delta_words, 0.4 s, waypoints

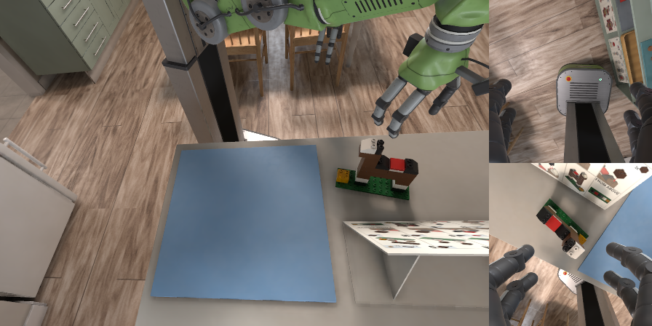R 257 400 352, 0 100 0, -88 0 -48, 80, tips 19 -48 147, 18 48 147, -18 48 147, -18 -48 146. L 220 578 848, 0 100 0, -42 0 -91, 126, tips 18 74 147, 18 -74 147, -18 -74 147, -18 74 147. Base. Camera 1565, -11 83 55, 99 13 0

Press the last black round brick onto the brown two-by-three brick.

done
